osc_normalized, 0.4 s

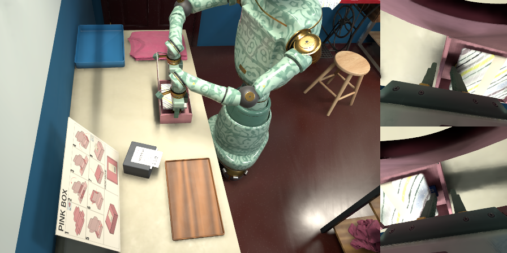R 504 -102 78, 0 -1 -100, -35 -94 1, 34. L 579 101 77, 2 0 -100, -34 -94 -1, 34. Base. Camera 1006 876 1123, -34 -51 -79, -89 45 10

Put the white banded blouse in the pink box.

[0.001, 0.008, -0.221, 0.000, 0.000, 0.000, 0.35, 0.000, -0.008, -0.223, 0.000, 0.000, 0.000, 0.35, 0.000, 0.000, 0.000]
